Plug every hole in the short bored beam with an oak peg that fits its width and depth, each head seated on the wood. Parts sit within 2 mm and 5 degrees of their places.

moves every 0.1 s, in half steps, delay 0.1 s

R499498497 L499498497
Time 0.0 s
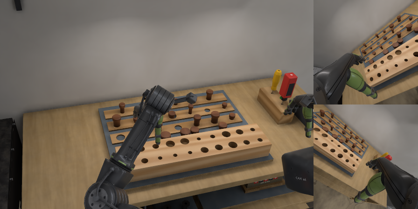C538 R620690477501600500470501595096t515488623i521606624m504606625r487607622l472604602e692678434 L501691468500600500529500404096t515512623i521394624m504394625r487393622l472396602e472685391

B503500500
B511501499
B522502498
B532504498
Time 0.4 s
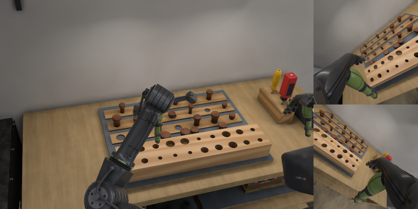C538 R618689481500600500470500595096t515488623i521606624m504606625r487607622l472604602e690678438 L499690473500600501529501404096t515512623i521394624m504394625r487393622l472396602e471685395

B541505498
B548505497
B552505496
B553505496
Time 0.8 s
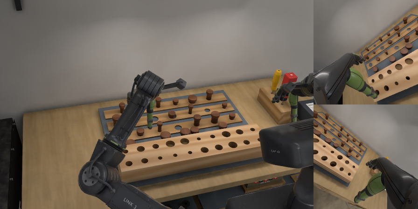C538 R610690502501600499471501596096t515488623i521606624m504606625r487607622l472604602e683678456 L491691494500600500528500404096t515512623i521394624m504394625r487393622l472396602e463685415

B552505497
B549505497
B544504497
L501496494 B536504498
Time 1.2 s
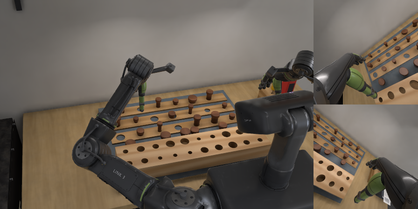C538 R605690519501600499472501596096t515488623i521606624m504606625r487607622l472604602e676678474 L485691512500600500527500404096t515512623i521394624m504394625r487393622l472396602e455685436

R502496495 B526503499
B515502499
hold
hold
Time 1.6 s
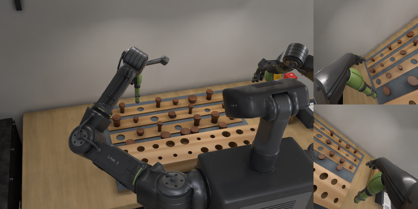C538 R602690526501600499472501596096t515488623i521606624m504606625r487607622l472604602e674678481 L483691520500600500527500404096t515512623i521394624m504394625r487393622l472396602e452685443

hold
hold
hold
hold
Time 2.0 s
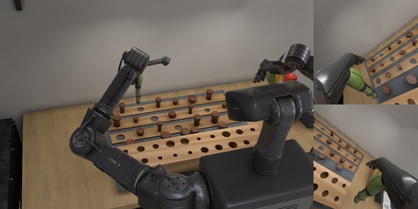C538 R602690525501600499472501596096t515488623i521606624m504606625r487607622l472604602e674678481 L483691519500600500527500404096t515512623i521394624m504394625r487393622l472396602e453685443

hold
hold
hold
hold
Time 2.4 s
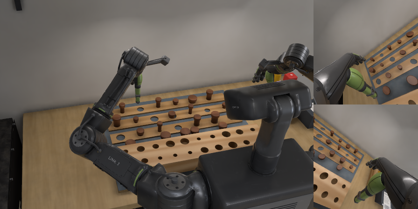C538 R602690525501600500472501596096t515488623i521606624m504606625r487607622l472604602e674678481 L483691519500600500527500404096t515512623i521394624m504394625r487393622l472396602e453685443

hold
Lr500504501
Li501500500m501500500r500524499l501512505
Li502500500m502500500r501557481l505543504
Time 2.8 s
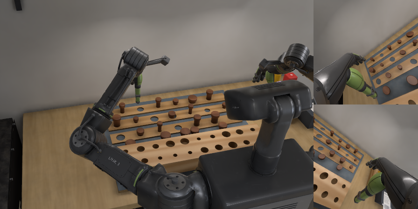C538 R602690525501600499472501596096t515488623i521606624m504606625r487607622l472604602e674678481 L483691519500600500527500404096t515512623i522395624m505394625r487411622l473404606e453685443

Li502500500r502559455l507562480
Lr502536452l505548456
Lr501510469l502520458
Ll500502477
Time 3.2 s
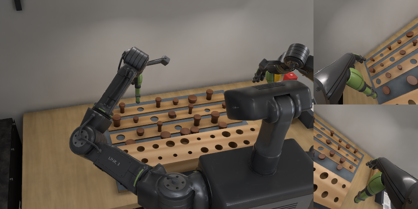C538 R602690525501600499472501596096t515488623i521606624m504606625r487607622l472604602e674678481 L483691519500600500527500404096t515512623i523394624m506394625r489460571l478462565e453685443

Ll501500495
Lr501500498l501500498
Rr500497501 Lr501500498l501500498
Ri501500500m501500500r500476499l501488505 Lr500500498
Ri502500500m502500500r501442481l505457504 Lr500500498l500499499
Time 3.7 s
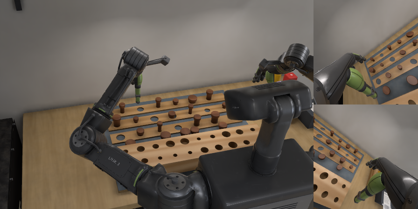C538 R602690525501600499472501596096t515488623i521606624m504606625r487604622l472604603e674678481 L483691519500600500527500404096t515512623i523394624m506394625r490461569l479462561e453685443

Ri502500500r502441455l507438480 Lr500500498
Rr503464451l505452456
Rl503480459 Lr500499499
hold
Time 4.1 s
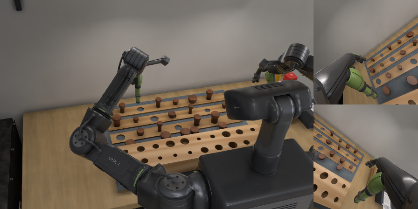C538 R602690525501600499472501596096t515488623i523606624m506606625r490540575l479538574e674678481 L483691519500600500527500404096t515512623i523394624m506394625r490461567l479461560e453685443

Rr500500497l500501492
R497504501t500508501i500489501m500492500r500501495 L503502503t500492501i500511501m500508500
R492522512t500512501i500485501m500488500r500501496l500500497 L509514519t500488501i500515501m500512500
R486544526t500514501i501487500m500488500 L519530540502502501500t500486501i501513500m500512500
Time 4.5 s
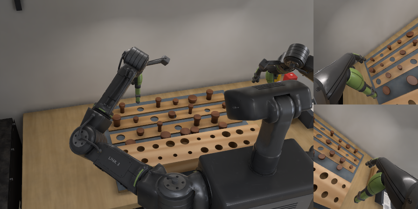C538 R602692526501600500472501596087t515495624i523595626m506599625r490540567l478539560e673679481 L484693521500600500527500404086t515505624i523405626m506401625r490460566l479461560e454686444

R479568541t500512500i501489500m500488500 L529548562504504502500t500488500i501511500m500512500
R475584550502500501500t500513500i500488500m500488500 L536558576505506502500t500487500i500512500m500512500
R473590554504502500500t500513500i500489500m501488500 L536562580506508501500t500487500i500511500m500512500
R473588554t500505500i500495500m501490500 L536560580508508501500t500495500i500505500m500510500
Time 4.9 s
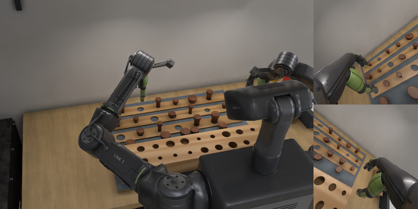C538 R597709537501600500473500596056t515511624i524580625m506584625r490540566l479539560e670686484 L491705537500600503522503403055t515489624i524420625m506417625r490460566l479461560e461690452

R472588551t500503500i500497500m500495500 L536560580508508501500t500497500i500503500m500505500
R472588551504500502500t500503500m500497500 L536558580508508501500t500497500m500503500
R472590553t500500499i500499500 L536560580508508501500t500499500
R475584550504502502500t501512498i499493499m500493498r500500498l500501499 L536560580508508501500t501487498i499507499m500508498r500500498l500500498
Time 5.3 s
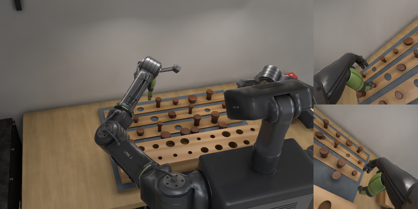C538 R591726547500600501473499596048t515515624i524577625m506578625r490540566l479539560e664694487 L498716553499600507517507402047t515485624i524423625m506422625r490460566l479461560e474695460

R482568536t500503500i500498500m500498500r500500499l500501500 L538560581508506501500t500497500i500502500m500502500r500500499l500500499
R488548521t500500501i500501500m500501500r500500501 L534556575508506501500t500501500i500499500m501499500
R494522508m500503501r500500501l500500501 L525548555r500500501l500500501
L514536533i500498500m500498500
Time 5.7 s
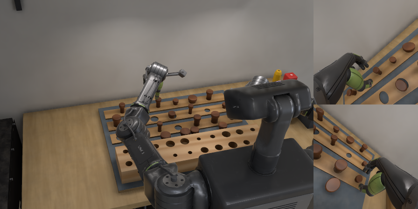C538 R588740555500600502473498596043t515518624i524576625m507576625r490540566l478540560e660698489 L506730570499599510512510401042t515482624i523425625m506424625r490460565l479461559e490695467

Rt500499500 L505516513
hold
hold
hold
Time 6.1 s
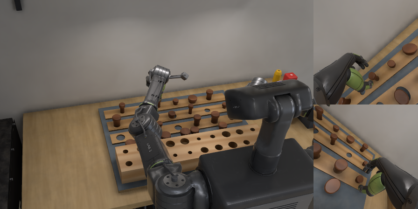C538 R588740555500600503474498596045t515517624i524577625m506577625r490540566l478539560e661698489 L507733573499599511512511401045t515483624i523423625m506423625r490460566l478461560e494695469

R499498497
hold
R498496495 L499496493
hold
hold
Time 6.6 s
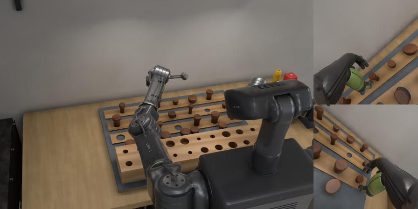C538 R588740554500600502474498596045t515517624i524577625m506577625r490540566l478539560e661698489 L507733573499599512512512401045t515483624i523423625m506423625r490460566l478461560e493695468

hold
L500500496t500498500i500501500m500501500
L500510496t500495500i500505500m500504500
R499496497 L500522496t500495500
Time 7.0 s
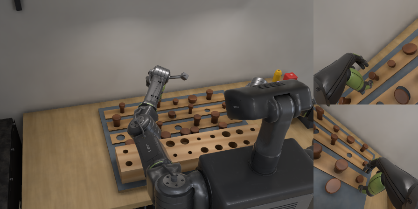C538 R588740554500600503474497596045t515517624i524577625m506577625r490540566l478539560e661698489 L507734573499599512512512401041t515481624i523425625m506425625r490460566l478461560e493696468

L500528496t500499500i501500500m501500500
L502526496t501488498i500505499m500506499r500500499l501500499
L500514496t499500500i500501500m500501500r499500500l501500500
Lt501487497i499508499m500507498r500500498l500500499
